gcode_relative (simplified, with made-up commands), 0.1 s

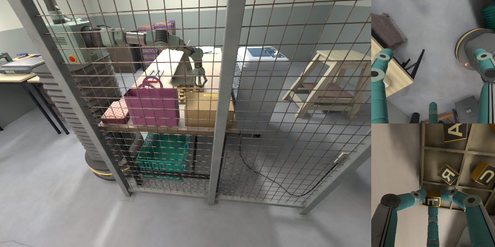R 266 -804 30, 4 -11 -99, 36 93 -9, 21, tips 0 -21 145, 17 12 146, -13 7 143. L 467 413 270, 0 0 -100, 0 -100 0, 142, tips 0 82 147, 71 -41 147, -71 -41 147. Base. Camera -905 -906 579, 76 16 -63, 17 -98 -5

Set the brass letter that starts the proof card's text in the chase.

T1 G91 G1 X0.1 Y-0.2 Z5.9 A0.0 B0.0 C0.0 S6.5
